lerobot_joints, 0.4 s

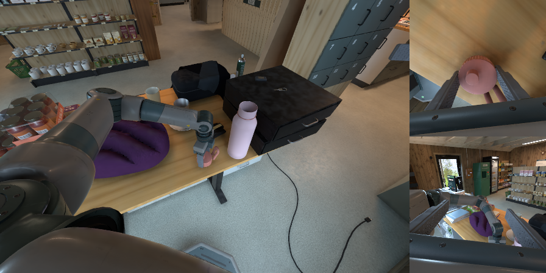R joints 52 31 9 117 -54 88 1, 447 -191 609, -8 99 -7, 98 6 -20, 128. L joints 71 39 -98 106 -111 75 159, 542 189 21, 0 0 -100, 100 -2 0, 77. Torso joints 824. Camera 129 27 706, 61 23 -76, 36 -93 0
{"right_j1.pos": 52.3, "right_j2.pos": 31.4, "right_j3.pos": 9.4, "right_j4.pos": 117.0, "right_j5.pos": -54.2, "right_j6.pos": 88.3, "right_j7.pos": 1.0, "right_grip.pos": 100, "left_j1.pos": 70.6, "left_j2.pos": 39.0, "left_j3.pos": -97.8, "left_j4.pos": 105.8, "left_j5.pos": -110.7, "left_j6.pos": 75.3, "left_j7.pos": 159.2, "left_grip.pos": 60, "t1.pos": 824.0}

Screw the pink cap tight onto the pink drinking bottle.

{"right_j1.pos": 52.3, "right_j2.pos": 31.4, "right_j3.pos": 9.4, "right_j4.pos": 117.0, "right_j5.pos": -54.2, "right_j6.pos": 88.3, "right_j7.pos": 1.0, "right_grip.pos": 100, "left_j1.pos": 70.5, "left_j2.pos": 39.0, "left_j3.pos": -97.8, "left_j4.pos": 105.5, "left_j5.pos": -110.7, "left_j6.pos": 75.2, "left_j7.pos": 159.0, "left_grip.pos": 52, "t1.pos": 823.9}
